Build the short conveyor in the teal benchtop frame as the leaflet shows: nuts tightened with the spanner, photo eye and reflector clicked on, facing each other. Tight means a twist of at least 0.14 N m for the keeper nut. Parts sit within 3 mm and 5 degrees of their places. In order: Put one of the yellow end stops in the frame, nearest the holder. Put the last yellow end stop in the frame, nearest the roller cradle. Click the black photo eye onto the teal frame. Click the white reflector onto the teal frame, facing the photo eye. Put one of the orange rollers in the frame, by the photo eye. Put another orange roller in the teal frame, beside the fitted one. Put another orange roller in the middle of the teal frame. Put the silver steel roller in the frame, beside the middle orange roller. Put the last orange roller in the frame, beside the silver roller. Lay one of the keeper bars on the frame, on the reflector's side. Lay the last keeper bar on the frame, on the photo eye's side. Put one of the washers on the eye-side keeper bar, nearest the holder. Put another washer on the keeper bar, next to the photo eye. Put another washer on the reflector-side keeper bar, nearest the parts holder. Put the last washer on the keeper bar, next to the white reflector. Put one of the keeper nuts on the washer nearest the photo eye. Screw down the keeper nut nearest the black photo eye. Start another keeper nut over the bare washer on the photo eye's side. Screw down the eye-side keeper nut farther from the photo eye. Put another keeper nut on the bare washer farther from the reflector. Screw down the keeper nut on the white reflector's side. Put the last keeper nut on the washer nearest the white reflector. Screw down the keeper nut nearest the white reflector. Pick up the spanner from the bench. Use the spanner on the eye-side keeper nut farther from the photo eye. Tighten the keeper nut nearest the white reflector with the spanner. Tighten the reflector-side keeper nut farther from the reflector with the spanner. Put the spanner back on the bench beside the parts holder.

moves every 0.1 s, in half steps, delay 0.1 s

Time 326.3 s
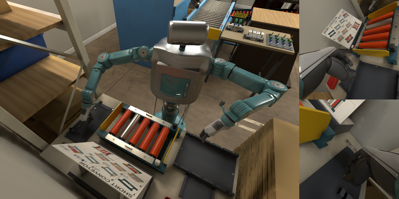C550 R393725386499600498469498405002t518534606i519557608m507544564e420655474 L575674335499600500589501545020t515471625i521436625m504436625e660633379

R569452519502462499500
R570452520502462499500
R570452520500462497500
R569452519500462497500
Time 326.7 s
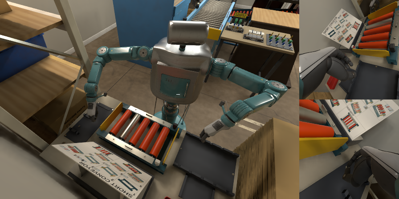C550 R408715390499600499495499400002t518534606i519557608m507544564e419646482 L575674335499600500589501545020t515471625i521436625m504436625e660633379

R569452519502462499500
R572456519500462500500
R575460519500462500500
R579472521500460497500
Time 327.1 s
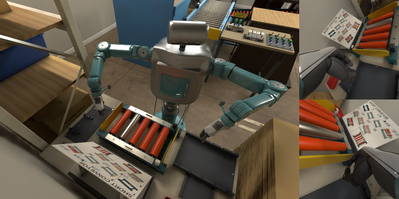C550 R423705394499600498523499403002t518534606i519557608m507544564e419640487 L575674335499600500589501545020t515471625i521436625m504436625e660633379

R580484523502460499500
R583494523502462499500
R583500523502462499500
R583506523502462499500
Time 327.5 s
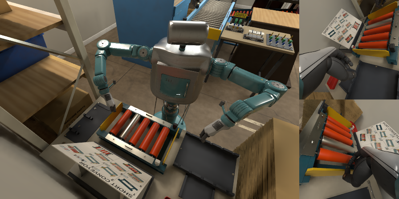C550 R440702399499600499549499413002t518534606i519557608m507544564e420637488 L575674335499600500589501545020t515471625i521436625m504436625e660633379

R583510523502462499500
R582516522500464497500
R582520522499464498500
R580522523500462500500
